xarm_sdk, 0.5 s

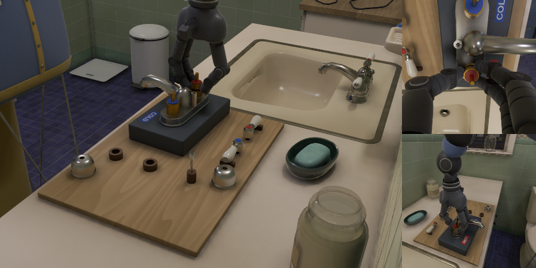R 575 140 101, -4 1 -100, -100 0 4, 15, tips 0 -19 176, 15 18 178, -15 19 178. Camera 1051 -683 543, -42 74 -52, 86 51 3
arm.set_servo_cartesian([575.1, 139.8, 100.7, 177.7, 0.4, -90.3])
arm.set_gripper_position(84)
arm.move_thumb(0.0, -18.8, 176.0)
arm.move_index(15.2, 18.5, 177.7)
arm.move_middle(-15.2, 18.9, 177.5)

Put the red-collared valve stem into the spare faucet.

arm.set_servo_cartesian([575.3, 138.3, 99.1, 177.6, 0.4, -111.5])
arm.set_gripper_position(83)
arm.move_thumb(0.0, -20.4, 176.0)
arm.move_middle(-15.2, 19.0, 177.5)
